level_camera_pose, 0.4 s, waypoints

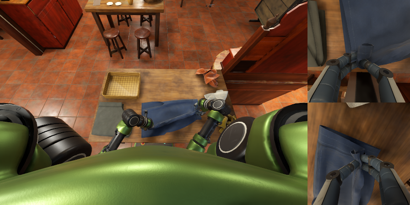R 335 750 266, 0 100 0, 50 0 -86, 0, tips 0 -5 145, 12 11 146, -12 11 146. L -47 734 138, -1 100 0, 100 1 -7, 0, tips 0 7 144, 12 -7 146, -12 -5 146. Base. Head 0 66. Camera 1608, 0 91 41, 100 0 0
R584688317500600500550500414000t500500500i500500500m500500500 L488683285499600500600501493000t500500500i500500500m500500500 B500500500 E500500

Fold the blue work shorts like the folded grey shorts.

R584691316500600500550500414000t500532477i500474487m500475487 L488689283499600500600501491000t500469479i500526485m500523487 E501500
